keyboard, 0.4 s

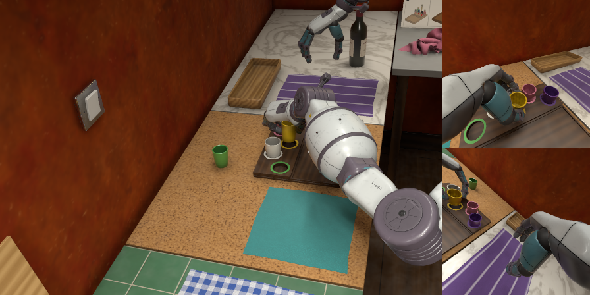R 267 747 1547, 0 100 -1, -100 0 8, 70, tips 21 12 153, 34 103 155, 9 103 154. L 117 833 1257, 20 87 46, 90 2 -43, 38, tips 21 -26 153, 34 -85 155, 9 -85 155. Camera 916, -6 58 82, 99 10 0

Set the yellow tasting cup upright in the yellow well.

L> a1 s2 i5 e5 l3 x15
